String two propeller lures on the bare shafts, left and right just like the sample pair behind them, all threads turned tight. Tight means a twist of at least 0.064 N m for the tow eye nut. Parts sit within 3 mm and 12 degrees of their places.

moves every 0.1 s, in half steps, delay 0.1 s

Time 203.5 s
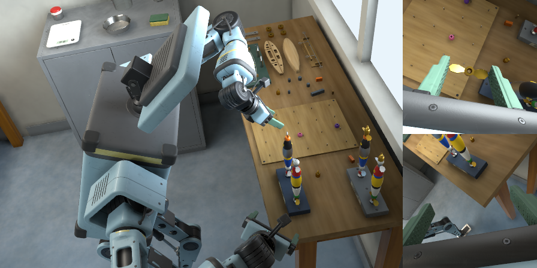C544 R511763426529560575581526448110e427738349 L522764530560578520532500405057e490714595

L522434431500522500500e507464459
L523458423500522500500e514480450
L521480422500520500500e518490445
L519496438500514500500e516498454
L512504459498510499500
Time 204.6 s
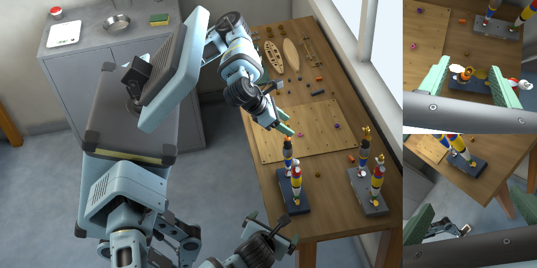C544 R511763426529560575581526448110e427738349 L529750505563578506508500400057e494706579

L496520499
L497526500
L498524499
L500526500
L500526500
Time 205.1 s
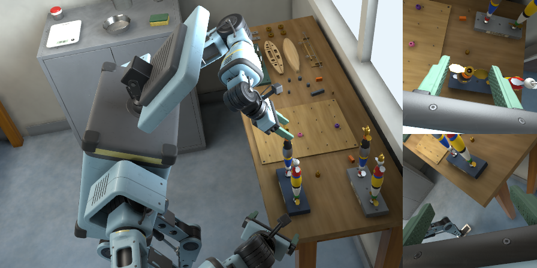C544 R511763426529560575581526448110e427738349 L528755505563578506509500400057e495709579

L500516500
hold
hold
L500500500500500500509
hold
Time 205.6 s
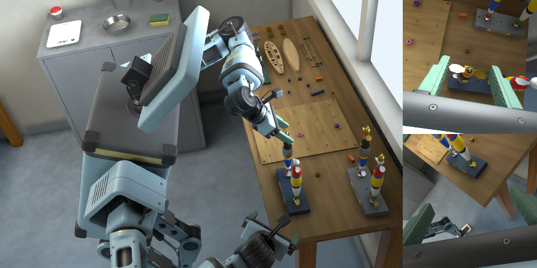C544 R511763426529560575581526448110e427738349 L528758505563578506509500400057e496711579

hold
hold
L494500501
L474500497
L452502500e497486498
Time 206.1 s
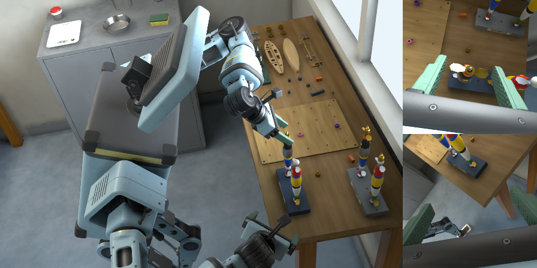C544 R511763426529560575581526448110e427738349 L527758505563578506509500400066e496711579

L446510523501504506500
L454520551501508511500
L479530578502510514500
L500536592502510517500
L511540598502510517500
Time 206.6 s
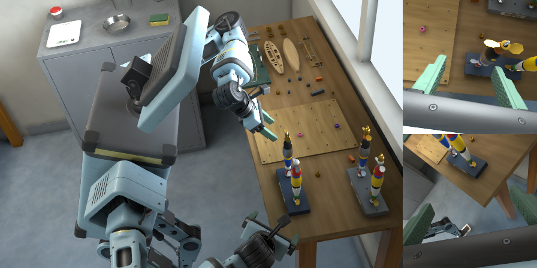C544 R511763426529559575581526448110e426738349 L517763517557582503503502400066e492712589

L512538597502512517500e441530599
L511536598503512518500
L511534598503510518500
L510538597502510517500
L510538597502512517500
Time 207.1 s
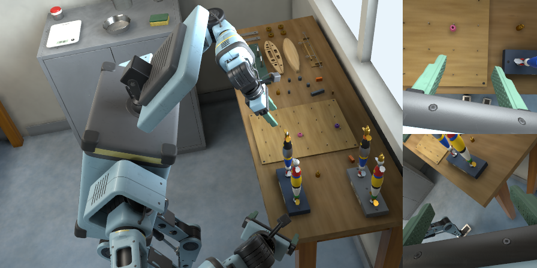C544 R511763426529559575581526448110e426738349 L521773543543590500492504400066e477721615

L511536598502512517500
L511536598503512515500e439516544
L510536597505512517500
L511534598503510518500
L511536598502510517500
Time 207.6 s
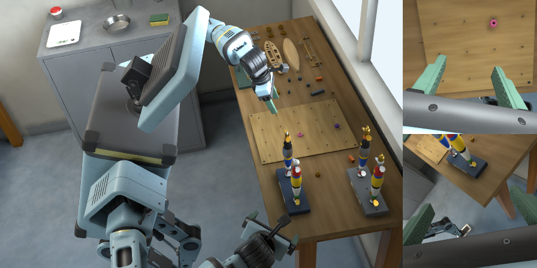C544 R511763426529559575581526448110e427738349 L525783569529596498480504402066e461727629

L511536598502512517500
L510536597505512517500
L510534597505512517500
L510534597502512517500
L510534600502512517500e500500500
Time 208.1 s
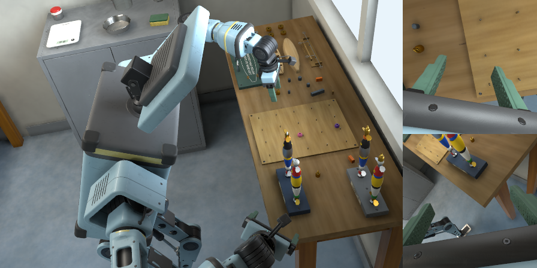C544 R511763426529559575581526448110e426738349 L528792596513599498469502405066e454732633

L509532594503510515500
L511526583503510512500
L506524563504508511500
L505514542502506507500
L501506521
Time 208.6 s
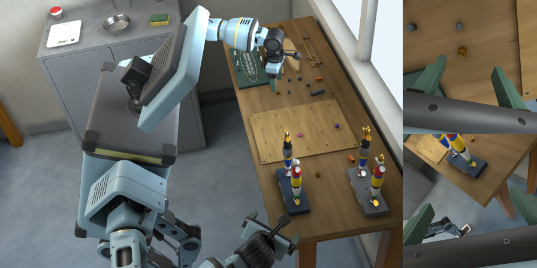C544 R511763426529560575581526448110e426738349 L531800617501600499461500408066e456733633

L501502508
hold
hold
L503500500502492501497
L504504501502486501500
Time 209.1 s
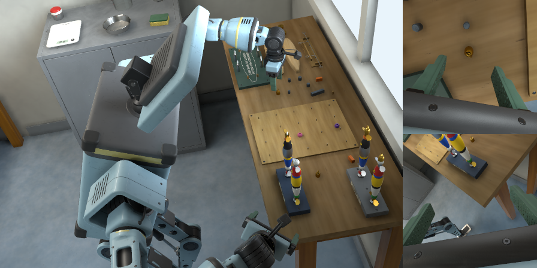C544 R511763426529560575581526448110e426738349 L531800619500600500461500408066e456734632

L504522501501490498500
L503540500501496498497
L500546500
L501540498500500500497
L500532500
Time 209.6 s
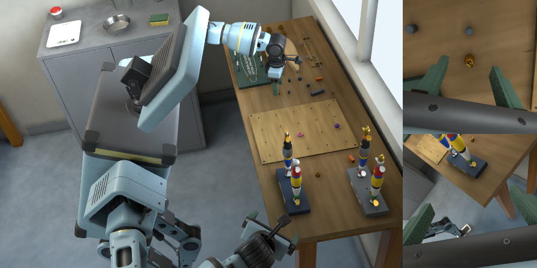C544 R511763426529560575581526448110e426738349 L532808619500600501467500406057e458736631

L500524500500500500497
L500514500
L500504500500500500497
hold
L500500500500500500497
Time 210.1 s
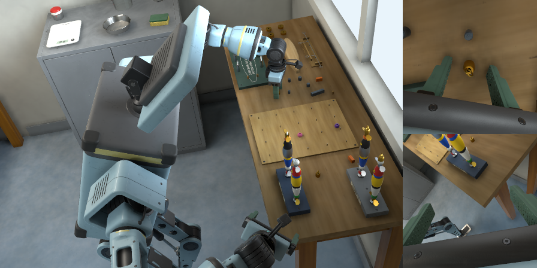C544 R511763426529560575581526448110e426738349 L532813619500600500467500406051e459738631

hold
L500500500500500500497
hold
L500500500500500500497
hold
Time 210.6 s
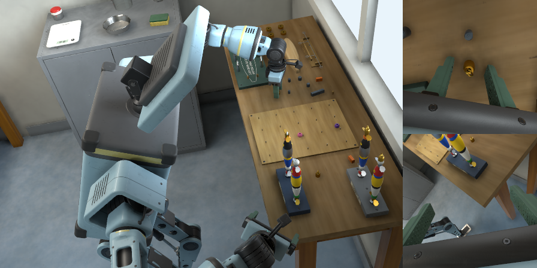C544 R511763426529560575581526448110e426738349 L532813619500600500467500406042e459738631

L500500500500500500497
hold
L500500500500500500497
hold
L502502501500500500497
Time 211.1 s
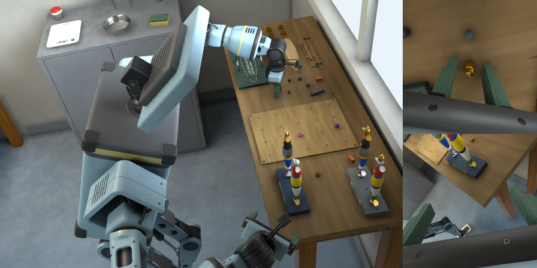C544 R511763426529560575581526448110e426738349 L532813619500600500467500406036e459738631

L502504501
L502504501500500500497
hold
L500500500500500500497
hold
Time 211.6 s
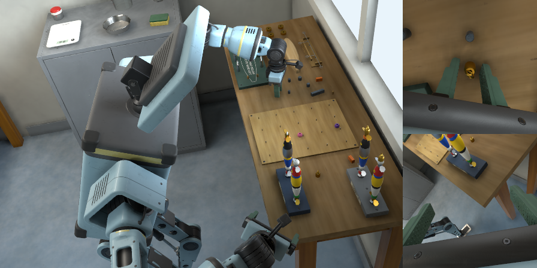C544 R511763426529560575581526448110e426738349 L532813619500600500467500406027e459738631

L500500500500500500495
hold
L500500500500500500495
hold
L500500500500500500495
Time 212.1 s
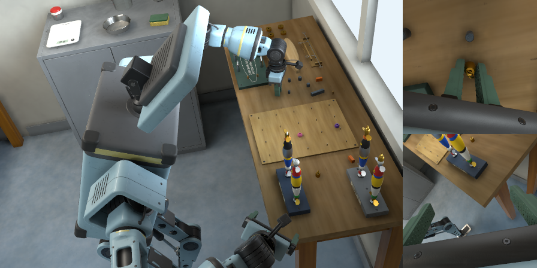C544 R511763426529560575581526448110e426738349 L532813619500600500467500406017e459738631

hold
L500500500500500500495
hold
L500498500
L501478498
L501454493e495480503
L499444469500494500500e499476502
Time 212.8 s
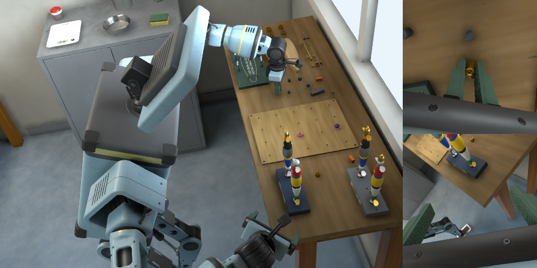C544 R511763426529560575581526448110e426738349 L533810619500600500467500406014e459737631

L497444439500486500500e500480500
L499446418500482500500e509482495
L500448408500482500500e519482489
L499450405499480502500e525478484
L499450405499480502500
